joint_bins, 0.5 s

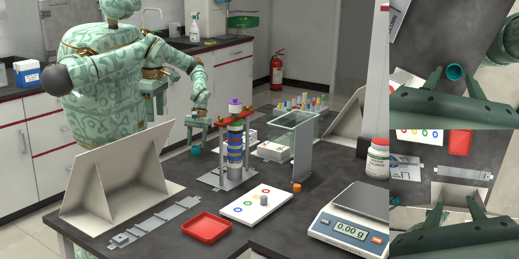R joints 111 69 -89 125 146 -123 99, 376 -300 340, 0 1 -100, 0 -100 -1, 56. L joints 47 55 -78 123 81 -80 -7, 321 173 48, -2 -27 -96, -100 9 0, 56. Torso joints 340. Base. Camera 1000 -1520 794, -35 87 -35, 93 36 -3

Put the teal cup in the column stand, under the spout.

128 128 128 128 128 128 128 131 121 121 126 117 117 135 124 129 128 128 128 128
